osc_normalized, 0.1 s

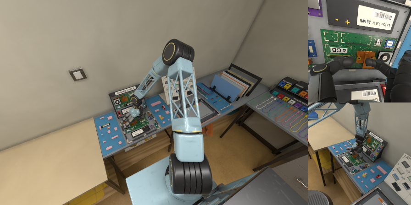R 649 40 33, -2 16 -99, -11 98 16, 29, tips 0 -27 158, 30 123 158, 0 25 160, -30 124 157. Base. Camera 12 168 935, 62 -30 -72, -44 -90 0

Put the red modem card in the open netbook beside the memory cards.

[0.014, 0.056, 0.009, -0.006, 0.002, -0.007, 0.61, 0.000, 0.000, 0.000, 0.000, 0.000, 0.000, 0.000, 0.000, 0.000, 0.000, 0.000, 0.000, 0.000, 0.000, 0.000]
